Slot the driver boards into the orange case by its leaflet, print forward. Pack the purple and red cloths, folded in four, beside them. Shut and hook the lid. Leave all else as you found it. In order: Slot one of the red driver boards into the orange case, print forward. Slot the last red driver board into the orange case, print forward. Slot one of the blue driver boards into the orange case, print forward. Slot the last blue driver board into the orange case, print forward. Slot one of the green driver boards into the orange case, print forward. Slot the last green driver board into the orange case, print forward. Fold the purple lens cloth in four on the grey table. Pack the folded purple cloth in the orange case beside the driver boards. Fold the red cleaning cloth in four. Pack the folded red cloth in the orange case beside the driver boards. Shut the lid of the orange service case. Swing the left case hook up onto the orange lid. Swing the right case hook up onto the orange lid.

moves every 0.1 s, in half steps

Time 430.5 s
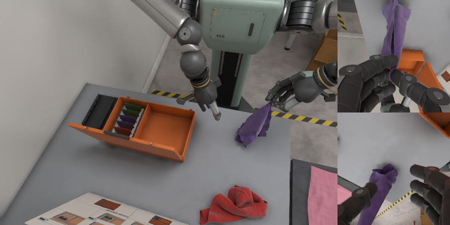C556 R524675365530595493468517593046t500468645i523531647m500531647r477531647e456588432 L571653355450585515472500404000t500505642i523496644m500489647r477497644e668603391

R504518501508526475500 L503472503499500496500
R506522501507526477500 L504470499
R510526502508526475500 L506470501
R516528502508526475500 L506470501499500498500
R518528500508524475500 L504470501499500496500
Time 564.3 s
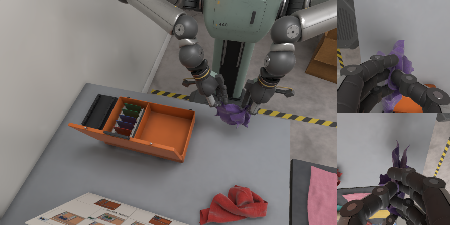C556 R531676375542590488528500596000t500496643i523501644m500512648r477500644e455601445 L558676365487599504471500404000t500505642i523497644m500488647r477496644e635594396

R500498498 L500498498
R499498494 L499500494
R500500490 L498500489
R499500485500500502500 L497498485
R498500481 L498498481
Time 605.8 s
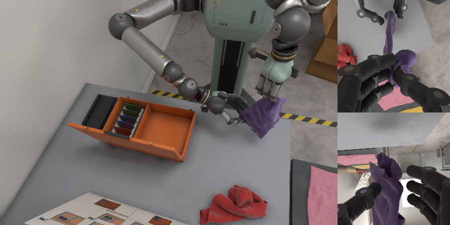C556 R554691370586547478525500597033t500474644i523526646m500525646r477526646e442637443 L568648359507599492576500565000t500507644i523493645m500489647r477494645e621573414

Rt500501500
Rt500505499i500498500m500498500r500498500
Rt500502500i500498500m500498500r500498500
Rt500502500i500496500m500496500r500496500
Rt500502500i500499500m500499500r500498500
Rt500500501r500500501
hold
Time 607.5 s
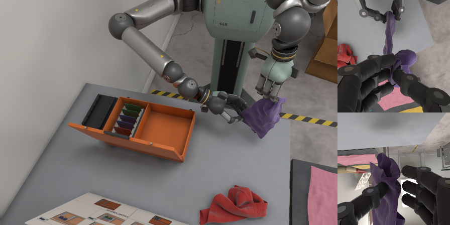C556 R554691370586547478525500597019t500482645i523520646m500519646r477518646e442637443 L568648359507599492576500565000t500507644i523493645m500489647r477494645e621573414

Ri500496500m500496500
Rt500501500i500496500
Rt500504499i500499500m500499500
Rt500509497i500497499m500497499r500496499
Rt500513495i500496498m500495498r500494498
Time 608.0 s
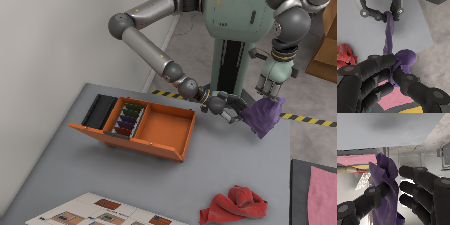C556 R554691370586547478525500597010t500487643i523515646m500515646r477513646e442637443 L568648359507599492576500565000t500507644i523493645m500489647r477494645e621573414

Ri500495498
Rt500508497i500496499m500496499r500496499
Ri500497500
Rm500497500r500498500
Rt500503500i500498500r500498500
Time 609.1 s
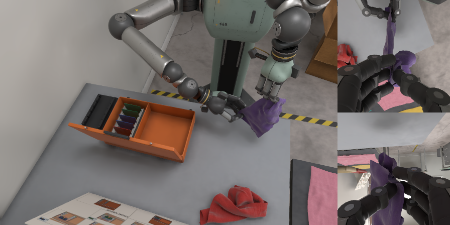C556 R554691370586547478525500597000t500496642i523507644m500513646r477505644e442637443 L568648359507599492576500565000t500507644i523493645m500489647r477494645e621573414

Rt500505498i500499500m500493498
Rr500499500
Ri500499500
Rt500506498
Ri500499500r500499500
Rm500492498
R500498502i500499500r500498500 L504502501
R498496501501500502500t500506497i500499500m500491497 L504504501500502500500
R496492501503500507500 L508508500
R494488501502500511500t500507497i500499500 L511512498498504500500
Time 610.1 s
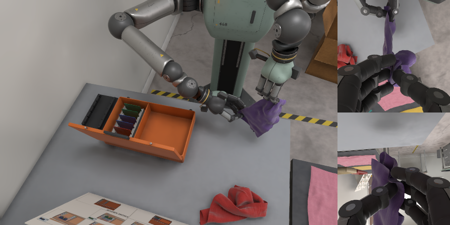C556 R553690370584549479525500597000t500496642i523506644m500513647r477503644e442635443 L569649359507599492577500564000t500507644i523493645m500489647r477494645e622573414

R491484502503500513500 L515518497498506500500
R489480504505500515500 L517520496498506500500
R489478502504500517500i500499500m500490497r500499500 L517522496499506498500
R492476500504500517500 L517524496499508498500
R494476499504500517500 L517524496498508500500e510508494
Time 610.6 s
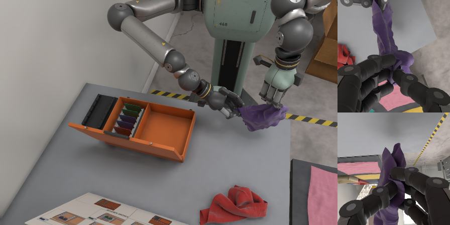C556 R549686370576561480525500597000t500497643i523505644m500513647r477502644e444626442 L573655357508599490580500559000t500507644i523493645m500489647r477494645e626575412

R494474499504500517500t500507497 L518522494498506500500
R496472499506500518500i500499500 L517522496498506500500
R500472498504500517500 L515522495498508500500
R501472496504500517500t500508496m500489496e533452489 L515524495496508499500
R501470496506502518500 L515524495496508499500
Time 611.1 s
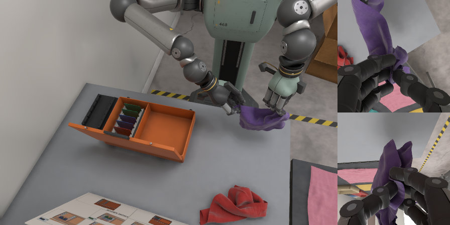C556 R548679369565574483525500597000t500497643i523504644m500513647r477502644e451614440 L577662355508599488584500554000t500507644i523493645m500489647r477494645e631577410

R503466497506502518500r500499499 L517524498497510497500
R505466497504502517500 L517524496497510497500
R503464497504502517500r500499500 L515524495496510499500
R501462496504502517500 L515524497496508499500
R503462497504500517500 L515522497496508499500e517522479
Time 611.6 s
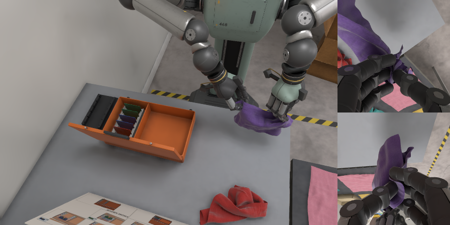C556 R548671368552584485527500596000t500497643i523504644m500513647r477501644e461602439 L581669354508598484589500546000t500507644i523493645m500489647r477494645e635580409

R505462497504500517500 L513522497496510499500
R505468495505502514500 L513520497499508498500
R503474497504502511500 L511516498499506498500
R500480500502500509500 L506510499498504500500
R500486502 L504504501
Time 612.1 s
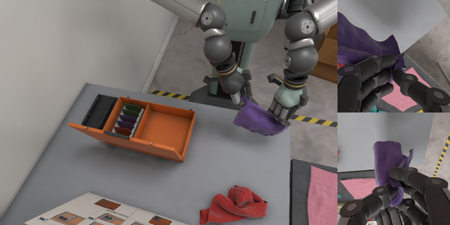C556 R549663366541590488528500596000t500497643i523504644m500513647r477501644e472594438 L584674353508598481591500540000t500507644i523493645m500489647r477494645e639583406

R501492502500500502500 L501500502498502500500
hold
hold
hold
hold
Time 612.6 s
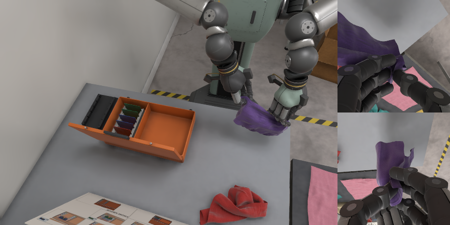C556 R549662366540591488528500596000t500497643i523504644m500513647r477501644e473593438 L584674352508598481592500540000t500507644i523493645m500489647r477494645e639583406

hold
R497500503 L497498503
hold
hold
L500498502
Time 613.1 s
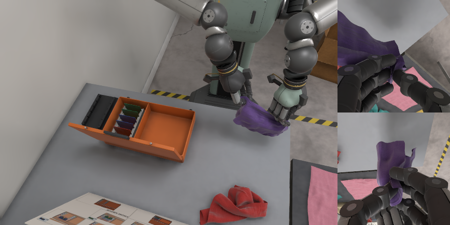C556 R549663366540591488528500596000t500497643i523504644m500513647r477501644e472593438 L584674353508598481592500540000t500507644i523493645m500489647r477494645e639583406

hold
hold
R500492502
R500488502 Lt500500499i500499501m500504499r500499501
R500486502 Lt500506501i500494501m500499499r500494501
R499486504 Lt500505501i500496501m500500499r500496501
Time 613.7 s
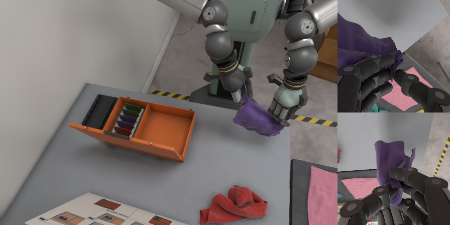C556 R549661366540591488528500596000t500497643i523504644m500513647r477501644e473592439 L584674353508598481592500540003t500510644i523491646m500489647r477491646e639583406

R499486504 Lt500508502i500494501m500496500r500493501
R500486502 Lt500504501i500498501m500498501r500497501
R500488502 Lt500506500i500495500m500496500r500495500
R500488502 Lt500507500i500493500m500493500r500493500
Lt500510500i500490500m500490500r500490500
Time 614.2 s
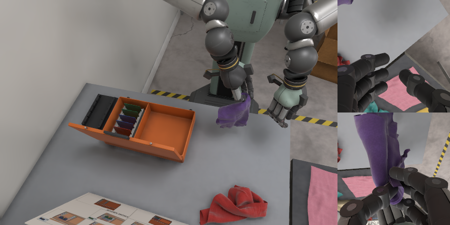C556 R549658366541591488528500596000t500497643i523504644m500513647r477501644e473591439 L584674353508598481592500540017t500518645i523484646m500483647r477483647e639583406

Lt500511500i500489500m500489500r500489500
R501498504 Lt500512500i500488500m500488500r500488500
Lt500513500i500488500m500488500r500488500
R500498502 Lt500512500i500489500m500489500r500489500
hold
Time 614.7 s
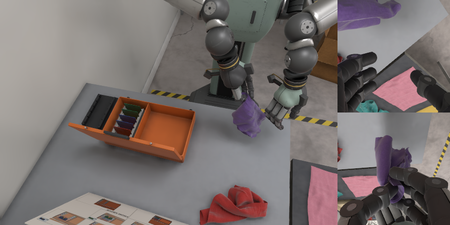C556 R549657366540591488528500596000t500497643i523504644m500513647r477501644e473591439 L584674353508598481592500540050t500534645i523467647m500467647r477467647e639583406

hold
Li500498500
hold
hold
hold
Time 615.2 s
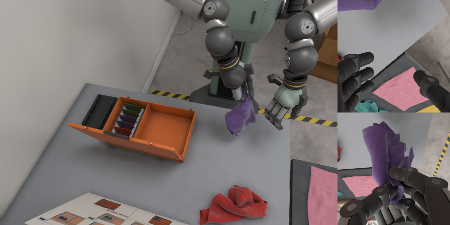C556 R549658366541591488528500596000t500497643i523504644m500513647r477501644e473591439 L584674353508598481592500540055t500537645i523465647m500465647r477465647e639583406

hold
hold
hold
hold
hold
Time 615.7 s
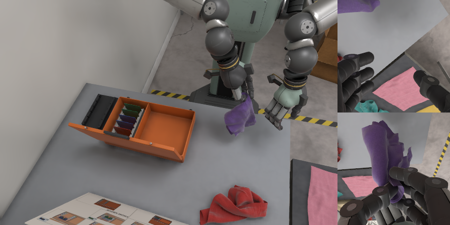C556 R549658366541591488528500596000t500497643i523504644m500513647r477501644e473591439 L584674353508598481592500540055t500537645i523465647m500465647r477465647e639583406

hold
hold
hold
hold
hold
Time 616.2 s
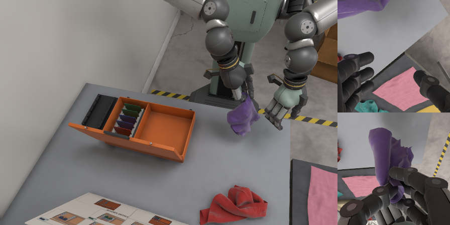C556 R549658366541591488528500596000t500497643i523504644m500513647r477501644e473591439 L584674353508598481592500540055t500537645i523465647m500465647r477465647e639583406

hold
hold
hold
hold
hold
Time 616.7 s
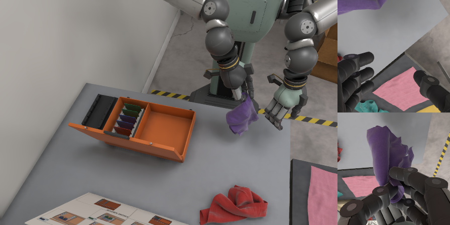C556 R549658366541591488528500596000t500497643i523504644m500513647r477501644e473591439 L584674353508598481592500540055t500537645i523465647m500465647r477465647e639583406

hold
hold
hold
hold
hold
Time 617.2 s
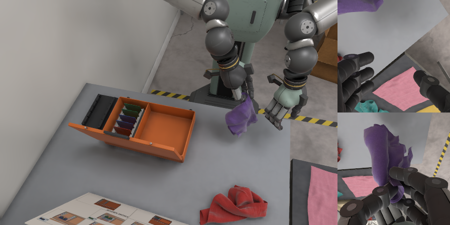C556 R549658366541591488528500596000t500497643i523504644m500513647r477501644e473591439 L584674353508598481592500540055t500537645i523465647m500465647r477465647e639583406

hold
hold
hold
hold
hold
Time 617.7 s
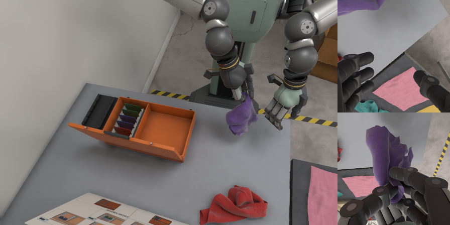C556 R549658366541591488528500596000t500497643i523504644m500513647r477501644e473591439 L584674353508598481592500540055t500537645i523465647m500465647r477465647e639583406

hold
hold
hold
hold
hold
